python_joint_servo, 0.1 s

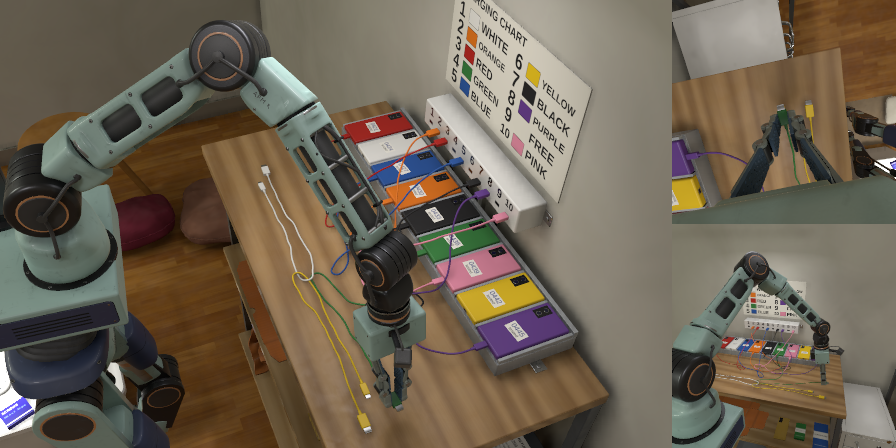R joints 3 52 -38 97 37 38 24, 493 -301 71, 3 -16 -99, -99 -17 -1, 15. Torso joints 436. Base. Camera 240 -873 1087, 19 68 -71, 96 -28 -1
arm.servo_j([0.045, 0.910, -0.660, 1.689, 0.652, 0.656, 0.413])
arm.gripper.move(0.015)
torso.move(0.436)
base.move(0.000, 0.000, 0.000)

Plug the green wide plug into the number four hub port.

arm.servo_j([-0.061, 0.819, -0.647, 1.821, 0.623, 0.595, 0.386])
arm.gripper.move(0.000)
